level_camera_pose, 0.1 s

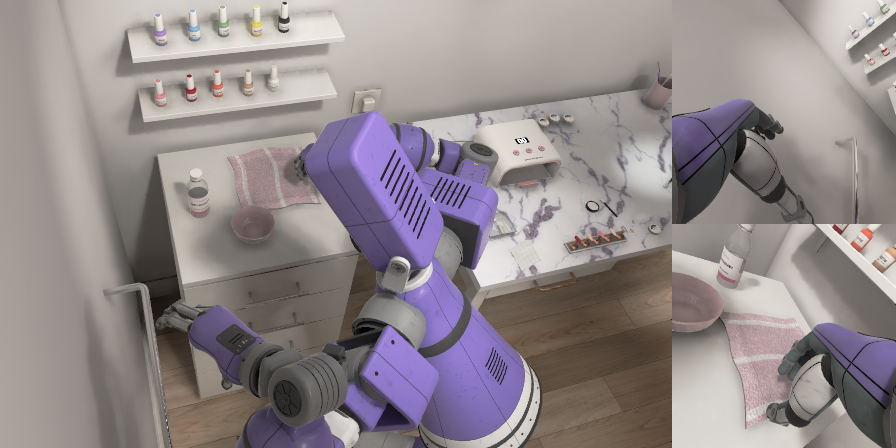R 71 1241 1102, -1 100 1, -88 -2 48, 39, tips 15 20 124, 21 74 125, 4 74 125, -12 75 122. L -98 810 394, -43 89 16, 64 42 -65, 96, tips 15 12 123, 21 -106 124, 4 -106 125, -13 -107 122. Camera 2078, 9 79 61, 99 -11 0
R518810526499600501412498548039t500500500i500500500m500500500r500500500 L476702348457589516564542435096t500500500i500500500m500500500r500500500

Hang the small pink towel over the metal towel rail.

R518812526499600501412498548040m500500501 L476702348458589516564542435096
